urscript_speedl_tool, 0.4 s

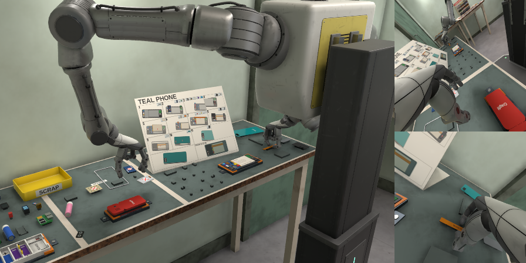R 348 686 1560, -7 100 -4, -56 0 83, 8, tips 17 33 123, 18 68 124, 7 47 80, -11 44 71. L -210 600 1137, 0 100 0, -77 0 -63, 63, tips 12 -11 134, 25 -91 135, 6 -90 135, -11 -43 72. Base. Camera 697, 1 37 93, 100 -2 0

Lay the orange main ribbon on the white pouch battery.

speedl(in_tool([-0.001, 0.000, 0.000, 0.00, 0.00, 0.00]), a=5) # right
rq_move(248) # right
set_thumb([0.004, 0.013, 0.000]) # right
set_index([0.004, -0.012, 0.000]) # right
set_middle([0.000, 0.000, 0.000]) # right
set_ring([0.000, 0.000, 0.000]) # right
speedl(in_tool([0.000, 0.000, 0.000, 0.00, 0.00, 0.00]), a=5) # left
rq_move(98) # left
set_thumb([0.000, 0.000, 0.000]) # left
set_index([0.000, 0.000, 0.000]) # left
set_middle([0.000, 0.000, 0.000]) # left
set_ring([0.000, 0.000, 0.000]) # left
set_base([0.000, 0.000, 0.000])
